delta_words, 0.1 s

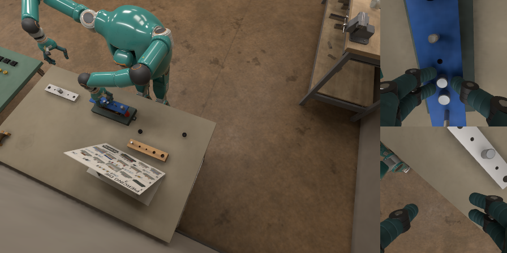R -822 915 860, -1 100 0, -91 -1 -41, 63, tips 0 -41 145, 12 39 146, -12 39 147. L -524 1009 606, 2 100 5, -53 6 -85, 17, tips 0 17 145, 12 -17 147, -12 -17 147. Base. Camera 1983, -2 92 40, 100 2 0

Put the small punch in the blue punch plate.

R open 1t500500500i500501500m500501500 L up 8 open 1t500500500i500500500m500499500 B500500500
